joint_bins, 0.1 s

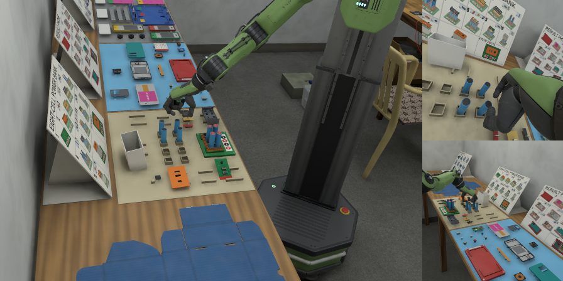R joints 7 34 81 -74 77, 474 -495 78, 9 3 -100, 26 -97 0, 12, tips 18 28 107, 17 66 108, 7 43 74, -10 40 66. Torso joints 829. Base. Camera 1647 34 922, -77 -26 -59, -39 92 10

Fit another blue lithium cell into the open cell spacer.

128 129 128 128 128 32 128 128 128 128 128 128 128 128 128 128 128 128 128 128 128 128
